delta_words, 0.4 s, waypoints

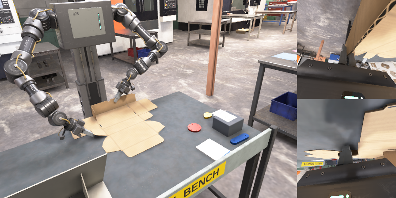R -351 662 900, 65 71 28, -49 12 86, 0. L -259 603 1198, -58 72 -38, 54 -1 -84, 3. Base. Camera 680, -2 45 89, 100 5 0

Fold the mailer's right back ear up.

R right 22 up 36 away 14 tipnear 2 tipleft 3 L down 15 tipaway 1 close 3 B500500500
